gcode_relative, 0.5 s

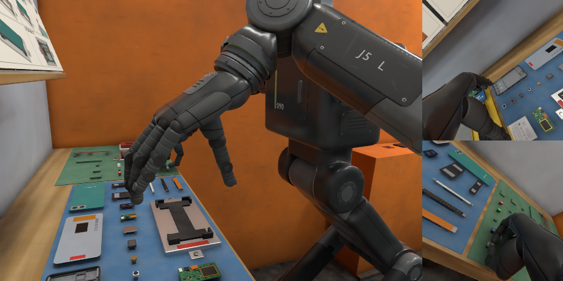R 368 -247 9, 5 0 -100, 100 -2 5, 0, tips 18 36 106, 19 56 108, 6 44 65, -9 41 57, -21 41 52. L 431 318 187, 0 0 -100, -100 0 0, 96, tips 15 12 123, 21 -106 124, 4 -106 125, -13 -107 122, -28 -104 102. Base. Camera 503 635 316, -30 -93 -23, -95 30 3

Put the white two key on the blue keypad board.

T1 G91 G1 X14.3 Y-42.7 Z37.5 A-2.5 B2.6 C-0.1 S0.0
T1 M100 (index) -0.1 -1.4 -0.4
T1 M100 (middle) 0.0 2.0 -1.9
T1 M100 (ring) -0.6 2.4 -1.3
T1 M100 (little) -0.2 0.4 -1.3
